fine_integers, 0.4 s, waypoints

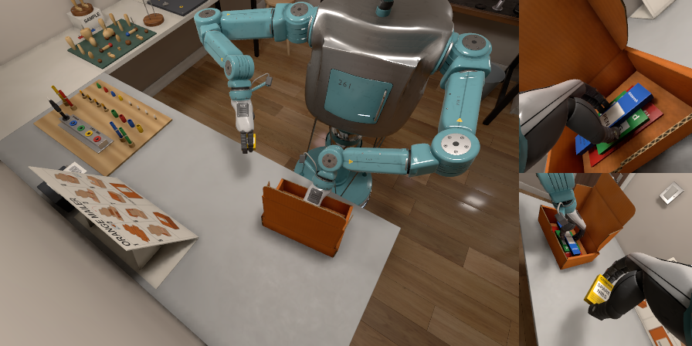R 453 -251 183, 0 0 -100, 90 45 0, 55, tips 15 12 124, 21 82 125, 4 83 125. L 553 -2 36, 0 0 -100, -100 0 0, 43, tips 15 -19 124, 21 -79 125, 4 -76 125. Base. Camera 932 63 853, -47 -28 -83, -45 89 -5
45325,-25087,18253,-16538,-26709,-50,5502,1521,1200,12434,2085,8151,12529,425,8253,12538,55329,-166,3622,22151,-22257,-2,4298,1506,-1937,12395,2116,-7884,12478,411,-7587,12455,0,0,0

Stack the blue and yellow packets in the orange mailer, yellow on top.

45353,-24946,18243,-16654,-26635,-50,4048,1560,2237,12339,2091,7440,12495,461,7938,12508,54384,170,10368,22186,-22246,-10,4776,1525,-1543,12472,2116,-7784,12578,411,-7787,12555,6,-3,0
